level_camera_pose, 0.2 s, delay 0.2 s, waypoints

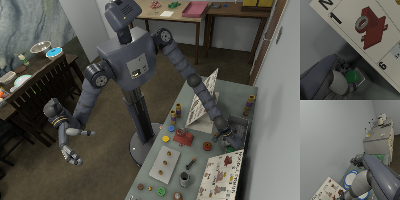R -338 579 309, 87 44 -21, -23 -1 -97, 96, tips 15 -12 123, 21 106 124, 4 106 125, -13 107 122, -28 104 102. L 338 1068 474, 0 100 1, -77 0 64, 19, tips 16 -23 124, 15 -71 125, 6 -43 69, -10 -40 61, -21 -40 55. Base. Camera 1963, -12 74 66, 99 15 0
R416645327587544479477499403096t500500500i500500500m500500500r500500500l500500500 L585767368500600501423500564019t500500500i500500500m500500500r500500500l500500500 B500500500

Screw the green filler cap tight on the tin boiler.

L585767368500600500468500595005t499493498i501509498m500500498r500500498l500500498
